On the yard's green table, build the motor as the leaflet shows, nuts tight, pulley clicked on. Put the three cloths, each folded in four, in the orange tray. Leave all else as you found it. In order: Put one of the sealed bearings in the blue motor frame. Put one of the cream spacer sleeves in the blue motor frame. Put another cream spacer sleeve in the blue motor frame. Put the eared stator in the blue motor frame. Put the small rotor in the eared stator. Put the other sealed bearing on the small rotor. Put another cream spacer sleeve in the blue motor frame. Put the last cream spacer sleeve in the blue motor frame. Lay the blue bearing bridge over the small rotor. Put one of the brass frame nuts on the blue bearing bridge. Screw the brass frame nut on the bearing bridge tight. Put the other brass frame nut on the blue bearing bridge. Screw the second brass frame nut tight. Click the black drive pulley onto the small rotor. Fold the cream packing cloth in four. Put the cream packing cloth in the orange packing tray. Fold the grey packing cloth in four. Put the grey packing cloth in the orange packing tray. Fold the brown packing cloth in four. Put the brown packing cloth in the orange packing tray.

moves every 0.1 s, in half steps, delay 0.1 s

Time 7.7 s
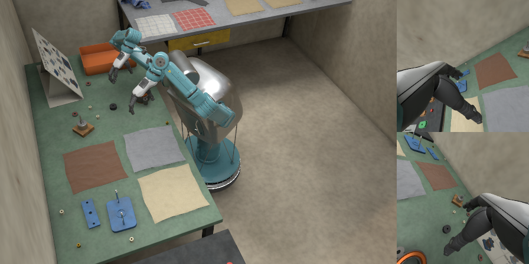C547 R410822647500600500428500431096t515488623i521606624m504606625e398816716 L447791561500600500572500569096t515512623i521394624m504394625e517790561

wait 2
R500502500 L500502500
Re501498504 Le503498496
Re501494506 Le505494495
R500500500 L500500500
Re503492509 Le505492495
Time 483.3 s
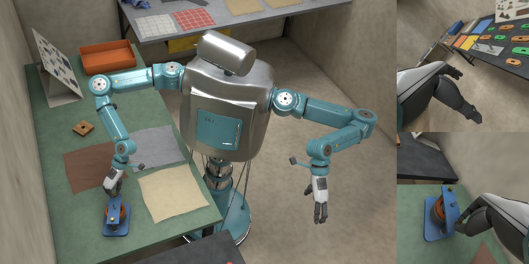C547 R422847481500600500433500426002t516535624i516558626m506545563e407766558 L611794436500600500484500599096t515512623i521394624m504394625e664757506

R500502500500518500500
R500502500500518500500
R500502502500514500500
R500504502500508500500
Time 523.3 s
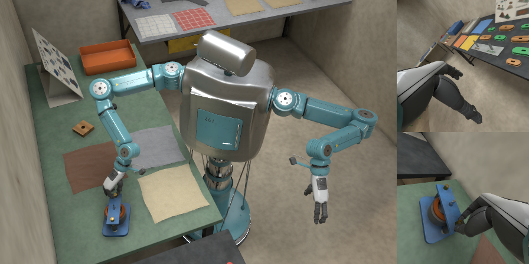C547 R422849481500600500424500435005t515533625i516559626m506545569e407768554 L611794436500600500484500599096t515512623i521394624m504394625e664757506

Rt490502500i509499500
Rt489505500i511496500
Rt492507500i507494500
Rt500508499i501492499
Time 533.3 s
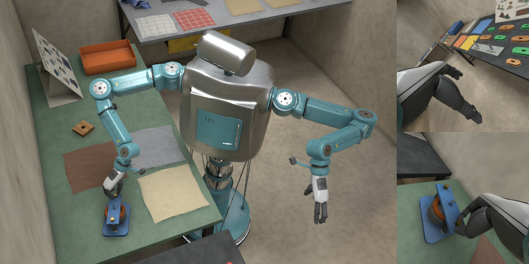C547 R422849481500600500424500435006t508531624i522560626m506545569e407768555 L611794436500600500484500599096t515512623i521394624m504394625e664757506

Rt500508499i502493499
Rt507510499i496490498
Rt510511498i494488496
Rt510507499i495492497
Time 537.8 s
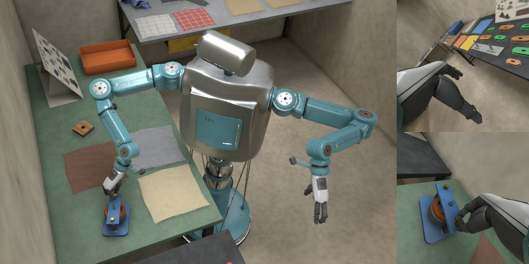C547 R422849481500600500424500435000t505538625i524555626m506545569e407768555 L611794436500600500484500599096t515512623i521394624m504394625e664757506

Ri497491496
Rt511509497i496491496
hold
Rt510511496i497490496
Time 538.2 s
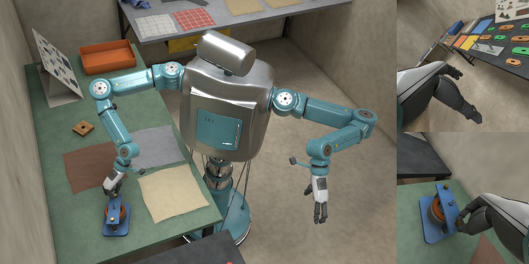C547 R422849481500600500424500435000t508536625i521556626m506545569e407768554 L611794436500600500484500599096t515512623i521394624m504394625e664757506

hold
R500500502t510512496
Rt506498500i498502500
Rt506495500i498505500
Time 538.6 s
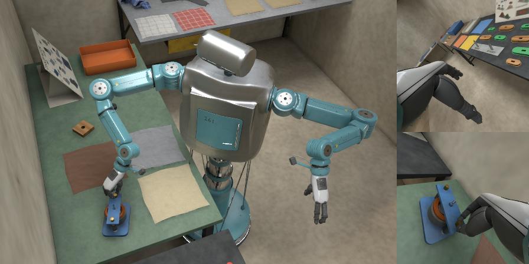C547 R422849481500600499424500435001t509535624i517557626m506545569e407768554 L611794436500600500484500599096t515512623i521394624m504394625e664757506

Rt504496500i499505500
Rt498498500i504502500
Rt491501500i508499500
Rt489505500i511496500
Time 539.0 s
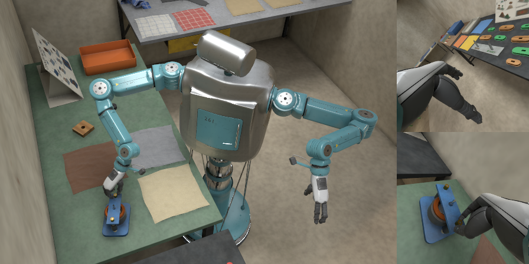C547 R422849481500600500424500435008t514531624i517561626m506545569e407768555 L611794436500600500484500599096t515512623i521394624m504394625e664757506

Rt492507500i508494500
Rt498508500i502493499
Rt505510499i496490498
Rt509511498i494488496
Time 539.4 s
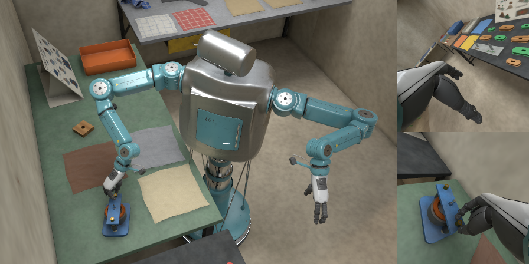C547 R422849481500600500424500435000t503536624i527556626m506545569e407768555 L611794436500600500484500599096t515512623i521394624m504394625e664757506

Rt511507499i496491497
Ri496492497
hold
Rt510508498
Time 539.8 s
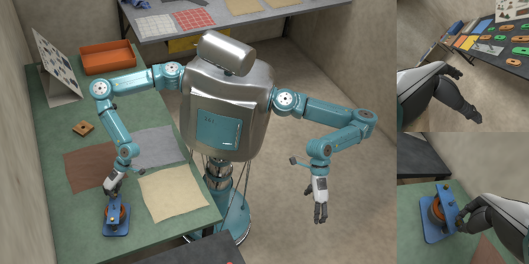C547 R422849481500600500424500435000t506537625i523555626m506545569e407768555 L611794436500600500484500599096t515512623i521394624m504394625e664757506

Rt510509497i497491496
Rt511510497i497490496
Rt510510496i497490496
Rt510511496i498489496
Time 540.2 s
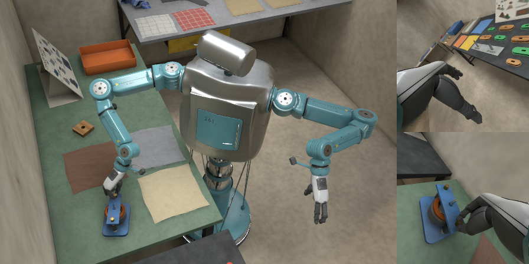C547 R422849481500600500424500435000t509536625i520556626m506545569e407768554 L611794436500600500484500599096t515512623i521394624m504394625e664757506

hold
Rt505499500i497501500
Rt505496500i498504500
Rt504496500i498505500
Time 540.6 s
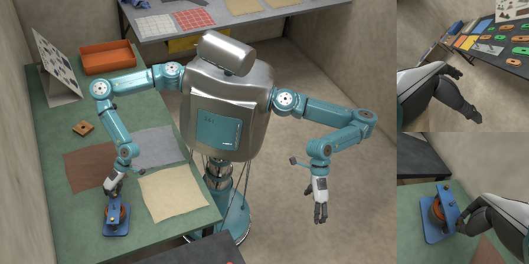C547 R422849481500600499424500435002t510534624i517557626m506545569e407768554 L611794436500600500484500599096t515512623i521394624m504394625e664757506

Rt500497500i502503500
Rt493500500i506501500
R500502500t490504500i510497500
Rt490506500i510495500
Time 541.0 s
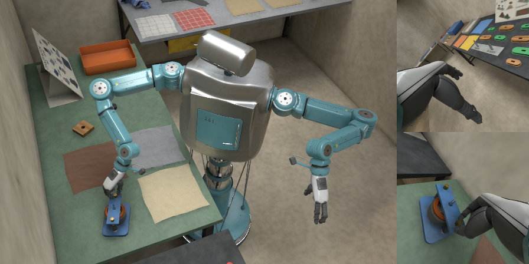C547 R422849481500600500424500435008t510531624i520561626m506545569e407768555 L611794436500600500484500599096t515512623i521394624m504394625e664757506

Rt496507499i505494499
Rt503509499i499492498
Rt508511499i494489497
Rt509511499i494489497
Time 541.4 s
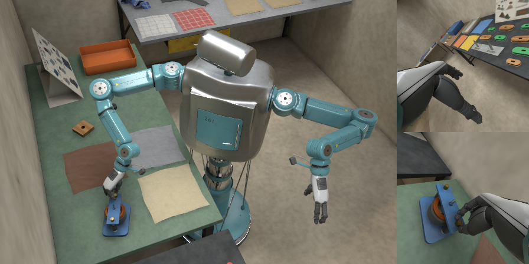C547 R422849481500600500424500435000t504538624i526554625m506545569e407768554 L611794436500600500484500599096t515512623i521394624m504394625e664757506

Rt510507499i496492497
Ri497492497
hold
Rt509508498
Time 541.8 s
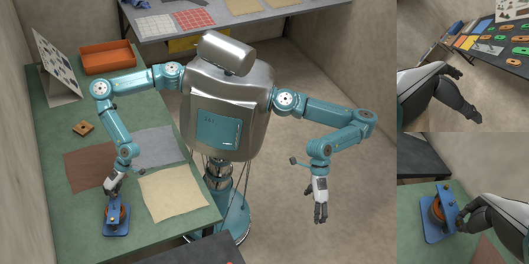C547 R422849481500600500424500435000t507537625i523556626m506545569e407768554 L611794436500600500484500599096t515512623i521394624m504394625e664757506

Rt509508498i497491497
hold
Rt509509497i498491496
Ri498491496
hold
Rt504508498i500493497
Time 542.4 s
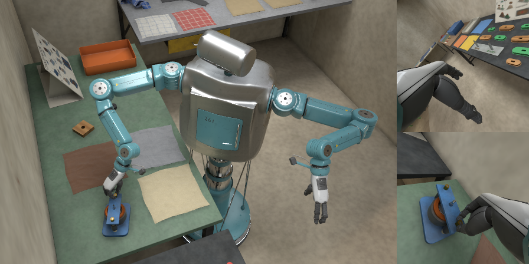C547 R422849481500600499424500435000t509536624i520556626m506545569e407768554 L611794436500600500484500599096t515512623i521394624m504394625e664757506

Rt500501499i502500499
Rt498497500i503504500
Rt499496500i501504500
Rt501496500i498504500
Rt504496500i495503500
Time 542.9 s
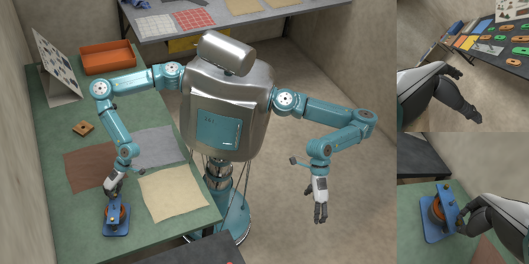C547 R422849481500600500424500435004t508533624i522559626m506545569e407768555 L611794436500600500484500599096t515512623i521394624m504394625e664757506

Rt506497500i495502500
Rt499500500i501500500
Rt502500500i499501500m500499503
Rt503500500i498502500m500499504
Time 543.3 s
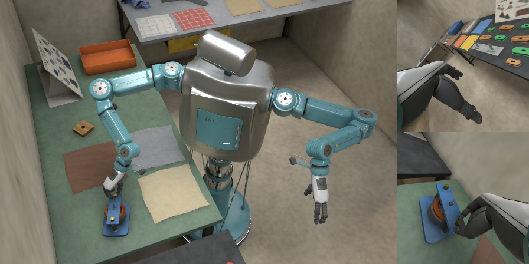C547 R422849481500600500424500435007t511531624i519561625m506545569e407768554 L611794436500600500484500599096t515512623i521394624m504394625e664757506

Ri496502500m500499504
Rt503497500i497505500
R500500500i497505500
Ri498505500
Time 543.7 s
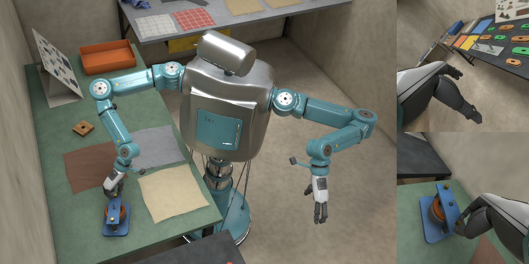C547 R422849481500600500424500435011t515529624i515565625m506544574e407768554 L611794436500600500484500599096t515512623i521394624m504394625e664757506

hold
R500500500500496500500i499503500
R500498500500486500500
R500498500500470500500i499501500
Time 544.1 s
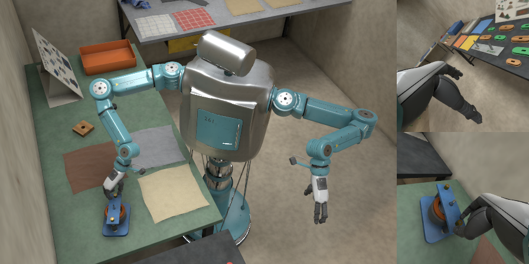C547 R422849481500600500427500432013t515528624i515568625m506544574e407768555 L611794436500600500484500599096t515512623i521394624m504394625e664757506

R500500502500452500500i500498500
R500500502500446500500
R500498500500452500500
R500498498500468500500
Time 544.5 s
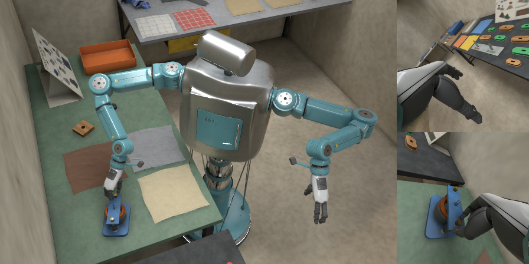C547 R422848481500600500451500413013t515528624i515567625m506544574e406767561 L611794436500600500484500599096t515512623i521394624m504394625e664757506

hold
hold
hold
Rt500504500i501495500
hold
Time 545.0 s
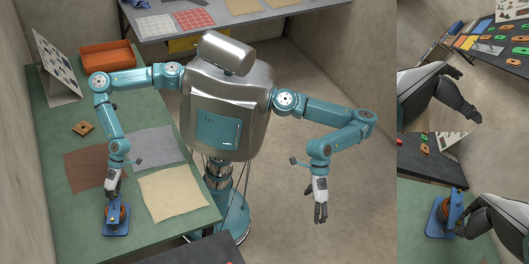C547 R422848481500600500460500408012t515528624i515567625m506544574e406766563 L611794436500600500484500599096t515512623i521394624m504394625e664757506

Ri501494500
Rt499503500i500495500
Rt499503500i500495500
Rt500503500
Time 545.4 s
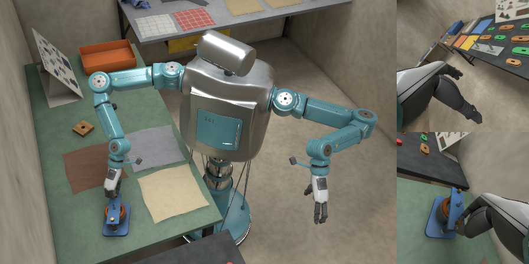C547 R422848481500600500460500408005t515532624i516560626m506544574e406766563 L611794436500600500484500599096t515512623i521394624m504394625e664757506

Rt500504500i500500499
Rt501508498i502489497
Rt503526489i505471487m500500497
Rt506541476i510457473
Rt507544472i510455467m500500497
Rt507545472i510454467m500500497
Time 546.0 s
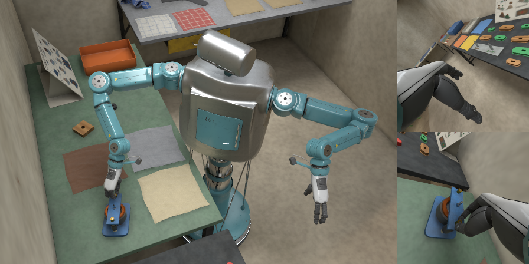C547 R422848481500600500460500408000t515536624i516557626m506544571e406766563 L611794436500600500484500599096t515512623i521394624m504394625e664757506

R500500500t507544472m500500497
Rm500500497
Ri511454466m500500497
R500500500500502500500
R500500500500508500500m500500497
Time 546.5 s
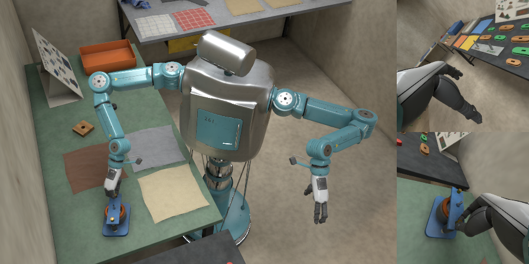C547 R422848481500600500460500408000t515537624i516558626m507544568e406766563 L611794436500600500484500599096t515512623i521394624m504394625e664757506

R500500500500514500500e502498488
R500500500500520500500m500500497
R500500500500524500500
R498500500500526500500
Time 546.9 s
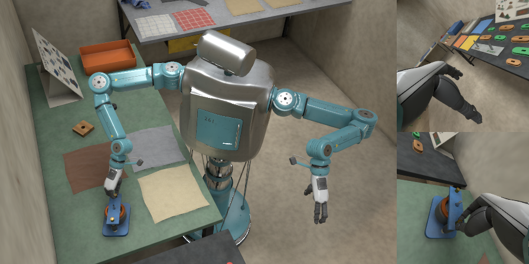C547 R422848481500600499449499414000t514537623i516558625m507544564e406766561 L611794436500600500484500599096t515512623i521394624m504394625e664757506

R498500500502528500500
R498500500502532500500
R498500500500534500500
R498500502500534500500
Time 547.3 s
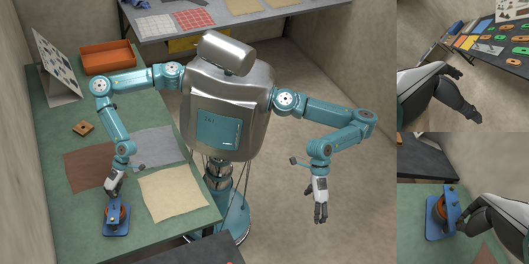C547 R422848481500600500432500427000t510537623i517557625m507544563e407768556 L611794436500600500484500599096t515512623i521394624m504394625e664757506

R498500502500532500500e506500475
R497500504502532500500t514543472i510455467m500501499
R497500504502534500500
R497500504502534500500t517543473i510455468
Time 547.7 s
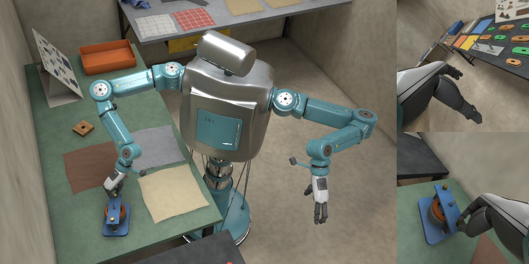C547 R423849481500600499418499442000t508538622i517557625m507545563e408768552 L611794436500600500484500599096t515512623i521394624m504394625e664757506

R497500504500534500500
R497500506502534498500
R497500506502534498500t520543472i510456469
R497500506502534500500
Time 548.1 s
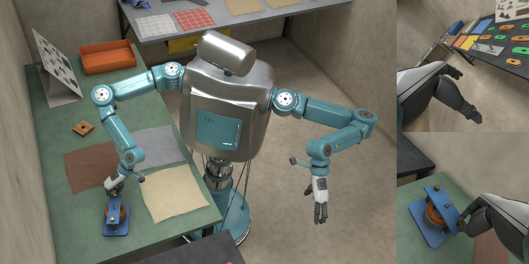C547 R422849480500600499407500464000t505539622i517556625m507545562e410770547 L611794436500600500484500599096t515512623i521394624m504394625e664757506

R499500508502534500500t523543472e510502477
R499498508502534500500e510498477
R501498508502534498500t525543471i509459470
R501498508502534498500
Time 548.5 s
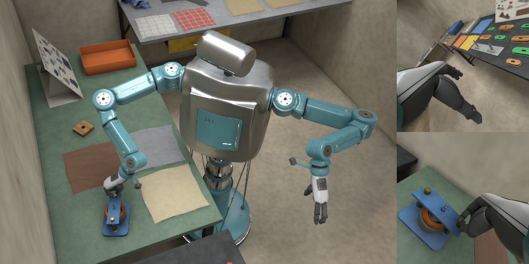C547 R422849480500600499400500491000t502539621i518553624m507545562e413772540 L611794436500600500484500599096t515512623i521394624m504394625e664757506

R501498508502534498500t527543471
R503498509502534498500
R503498509502528498500t519540475i508460469
R505498509504520499500
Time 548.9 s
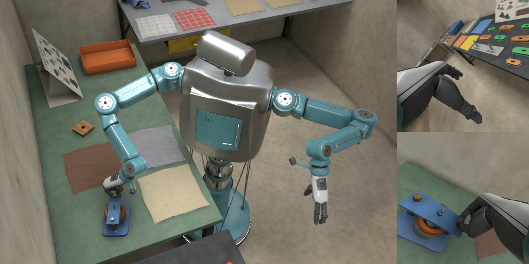C547 R422849480500600498401500513000t502540621i518552624m507545562e415773537 L611794436500600500484500599096t515512623i521394624m504394625e664757506

R507498509502514498500
R510496504500510498500t511518489i504483487
R502500498500510498500t510516491i502492496
R498502498502508498500t505478513i494528517m499497513
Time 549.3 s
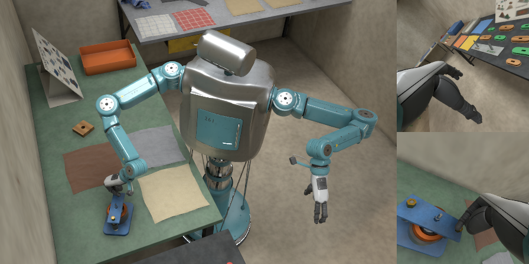C547 R422848482500600499403500525000t510561611i522526608m507547562e416774536 L611794436500600500484500599096t515512623i521394624m504394625e664757506

Rt505479512i495524514
hold
hold
R500494500t506489505
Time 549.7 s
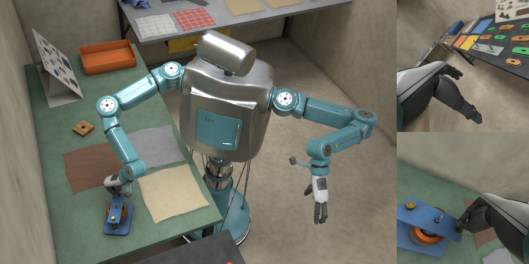C547 R422848481500600500404500528000t510551620i519539620m506544574e417774535 L611794436500600500484500599096t515512623i521394624m504394625e664757506

R500488500t506490505
R500484500t507492504
R500482500t508506497i501496498m501500498
Rt511523486i505480486m501500497
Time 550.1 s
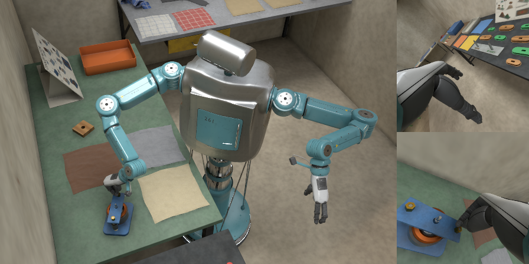C547 R422846481500600500404500528000t508550621i519540621m506544575e417773535 L611794436500600500484500599096t515512623i521394624m504394625e664757506

Rt513534475i508469474m500500497
Ri507473477m500500497
Rt512528480i505479481m500500497
Rt511523483i503488489m500500499
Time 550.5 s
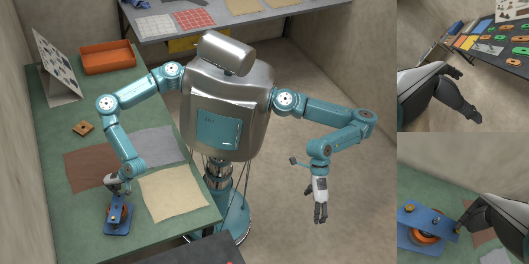C547 R422845481500600500404500528000t510560614i522523610m506547571e416773535 L611794436500600500484500599096t515512623i521394624m504394625e664757506

R500500500500496500500t508510493i500502500m500499500
R500498500500492500500t504484505i497527513
R500498500500488500500t502465510i495543517m500497503
R502498502500484500500t501463510i496540516m500497503
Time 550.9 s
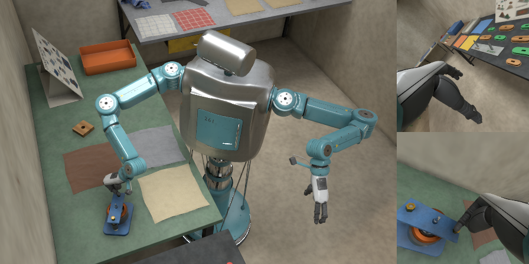C547 R422845481500600500403500525000t511560613i522525610m506548571e416773536 L611794436500600500484500599096t515512623i521394624m504394625e664757506

R502498502500480500500t502472506i498532509m500498502
R502498500500476500500t503486502
R504500501500470500500t502496500i499506500m500499500
R504498503500466500500t502499501i499501500
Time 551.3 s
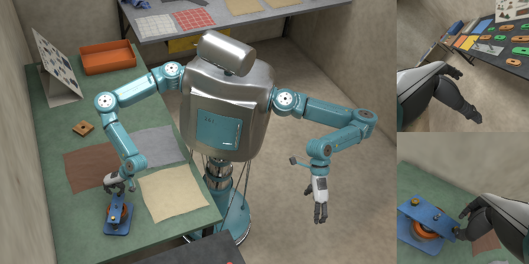C547 R422844481500600500401500511017t512525623i518568626m506545574e414772538 L611794436500600500484500599096t515512623i521394624m504394625e664757506

R504498503500466500500t501501501i499500500
R504498501500466500500i499500500e489488520
R504498501500466500500
R504498501498466500500i499499499
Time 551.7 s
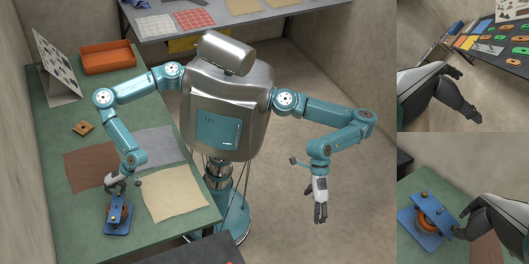C547 R423844482500600501401500486017t514524624i517570626m506544574e412770543 L611794436500600500484500599096t515512623i521394624m504394625e664757506

R504498503498466500500t501500500
R504498503500464500500
R502498500500464500500i499500500
R502498500500466500500
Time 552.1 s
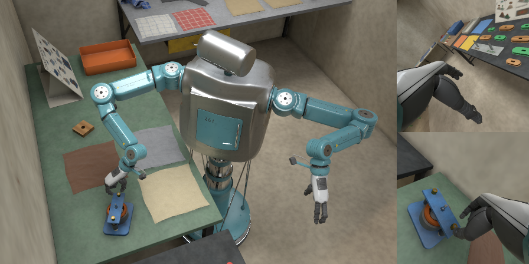C547 R424844482500600500408500461016t515525624i516568625m506544574e409769549 L611794436500600500484500599096t515512623i521394624m504394625e664757506

R504498503500466500500
R504498503500466500500e492488527
R504498501500468500500
R502498500500474500500
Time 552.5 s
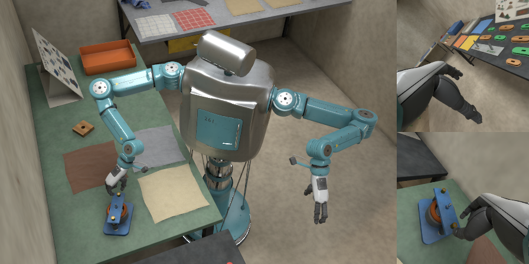C547 R425843482500600500421500439016t515525624i515569626m506544574e407767555 L611794436500600500484500599096t515512623i521394624m504394625e664757506

R502498500500478500500t500501500
R502498500498482500500
R502498500498486500500
R502500500500490498500
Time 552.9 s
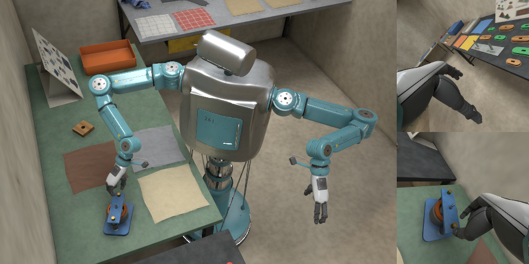C547 R425843482499600500434499425016t515525624i515569626m506544574e406766559 L611794436500600500484500599096t515512623i521394624m504394625e664757506

R500500500
hold
hold
R500506502t500499500i500499500
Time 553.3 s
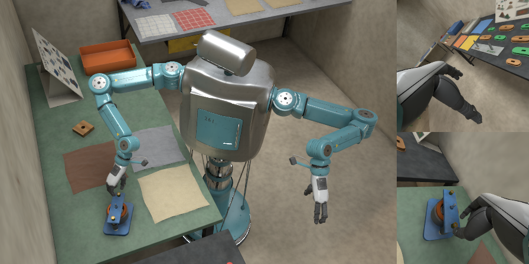C547 R426843482500600500436500423016t515526624i515569626m506544574e406766560 L611794436500600500484500599096t515512623i521394624m504394625e664757506

R500512502t501508498i501491498m500500499
R500516500t500501500i500498500m500500501
R498518500t501506499i501494499m501500500
R500518500t501516496i502484495m500500498
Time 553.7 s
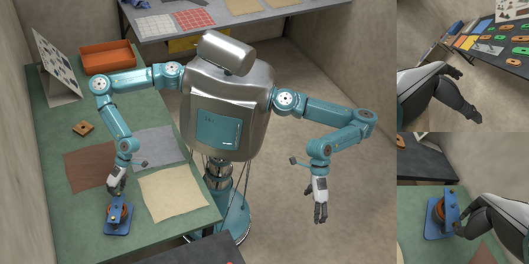C547 R425846483500600500436500423010t515529623i516564625m506544574e406767559 L611794436500600500484500599096t515512623i521394624m504394625e664757506

R500516500t500499500i499500500m500500501
R500512500t500503499i500497499m500500499
R502514502t499491503i498510503m500500501
Ri499508502
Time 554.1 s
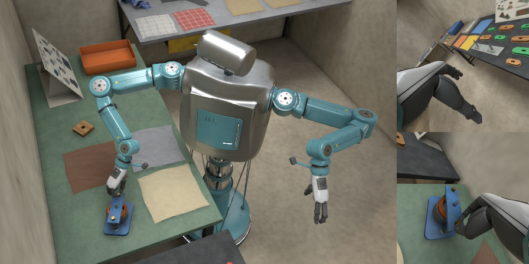C547 R425848483500600500436500423004t516533622i516560624m507544573e407768559 L611794436500600500484500599096t515512623i521394624m504394625e664757506

Ri499509502m500500501
Rt500499500i499506501
hold
Rt500505500i500497500
Rt500506500i500494500
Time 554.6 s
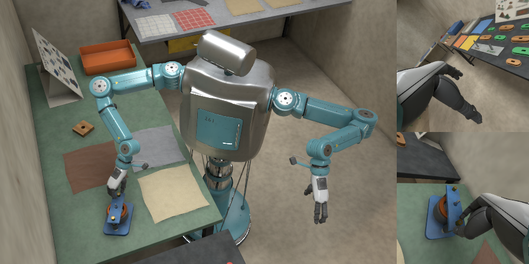C547 R425849483500600500436500423012t515528624i515567626m507544574e407768559 L611794436500600500484500599096t515512623i521394624m504394625e664757506

Ri501493500
Rt500505500i501492500
Rt500504500i501492500
Rt500499500i501491499
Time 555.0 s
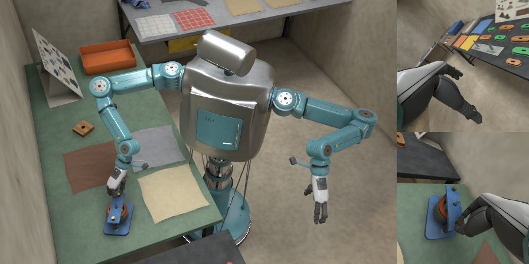C547 R425849483500600500436500423004t515534625i515561626m507544574e407768559 L611794436500600500484500599096t515512623i521394624m504394625e664757506

Rt501509497i502487496m500500499
Rt503529487i506470484m500500497
Rt506544474i510457470
Rt507547470i511455466m500500497
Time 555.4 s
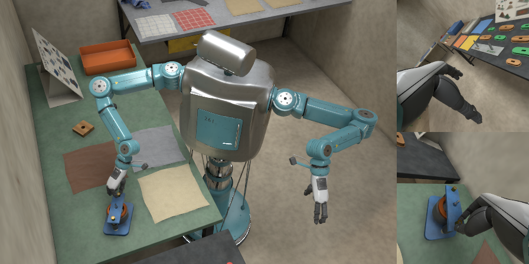C547 R425849483500600500436500423000t515535624i516557626m507544572e407768559 L611794436500600500484500599096t515512623i521394624m504394625e664757506

Ri511455467m500500497
Rm500500497
Ri511453466m500500497
Rm500500497
